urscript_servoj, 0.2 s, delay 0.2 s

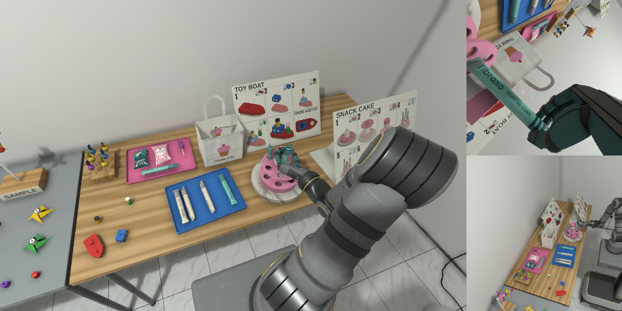R joints 71 28 16 139 -70 -79 -80, 422 -195 237, 90 -44 1, 44 90 1, 16, tips 13 25 104, 18 53 106, 3 54 105. Torso joints 564. Base. Camera 13 132 775, 63 -22 -75, -33 -94 0
servoj([1.2361, 0.4948, 0.2743, 2.4300, -1.2188, -1.3763, -1.3953])
rq_move(203)
set_thumb([0.013, 0.025, 0.104])
set_index([0.018, 0.053, 0.106])
set_middle([0.003, 0.054, 0.105])
set_torso([0.564])
set_base([0.000, 0.000, 0.0000])

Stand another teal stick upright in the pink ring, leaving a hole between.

servoj([1.2284, 0.5150, 0.2727, 2.4265, -1.2134, -1.3684, -1.4083])
rq_move(251)
set_thumb([0.013, 0.029, 0.103])
set_index([0.018, 0.050, 0.105])
set_middle([0.004, 0.052, 0.105])
